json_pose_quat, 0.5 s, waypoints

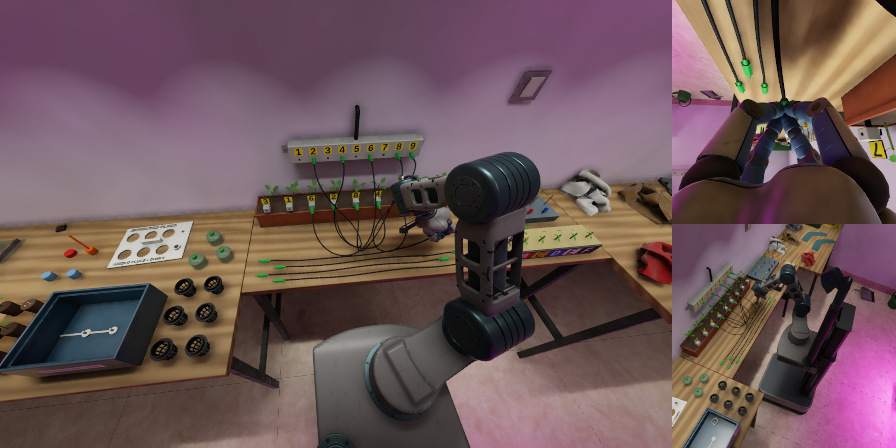R 452 -292 98, 4 -62 -78, 74 -51 44, 0, tips 0 -12 160, 14 0 160, 0 5 157, -10 0 158. Base. Head -8 50. Camera 16 152 726, 64 -9 -77, -14 -99 0
{"arm": {"position": [0.452, -0.292, 0.098], "rotation": [0.309, 0.860, 0.389, -0.117], "gripper": 0.000, "thumb": [0.000, -0.012, 0.160], "index": [0.014, 0.000, 0.160], "middle": [0.000, 0.005, 0.157], "ring": [-0.010, 0.000, 0.158]}, "base": [0.000, 0.000, 0.000], "head": [-0.141, 0.872]}

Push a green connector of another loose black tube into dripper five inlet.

{"arm": {"position": [0.465, -0.285, 0.113], "rotation": [0.321, 0.774, 0.542, -0.063], "thumb": [0.000, 0.027, 0.129], "index": [-0.037, 0.000, 0.112], "middle": [0.000, -0.039, 0.112], "ring": [0.037, 0.000, 0.112]}, "head": [-0.141, 0.871]}
